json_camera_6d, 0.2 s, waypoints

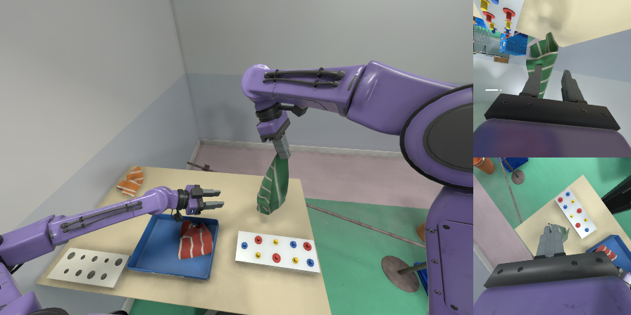R 145 -10 476, 42 81 41, -54 59 -60, 2. L -70 159 606, 84 12 52, -32 -67 67, 40. Base. Head 3 44. Camera 1536, 0 -72 -70
{"right": {"position": [0.145, -0.010, 0.476], "rotation": [0.725, -0.030, -0.688, -0.542, 0.590, -0.598], "gripper": 0.002}, "left": {"position": [-0.070, 0.159, 0.606], "rotation": [-0.431, 0.736, 0.522, -0.322, -0.666, 0.673], "gripper": 0.040}, "base": [0.000, 0.000, 0.000], "head": [0.053, 0.769]}

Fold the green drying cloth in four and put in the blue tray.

{"right": {"position": [0.148, -0.009, 0.474], "rotation": [0.647, 0.040, -0.761, -0.661, 0.528, -0.534], "gripper": 0.000}, "left": {"position": [-0.057, 0.162, 0.601], "rotation": [-0.408, 0.752, 0.518, -0.371, -0.655, 0.659], "gripper": 0.040}, "base": [0.000, 0.000, 0.000], "head": [0.054, 0.769]}
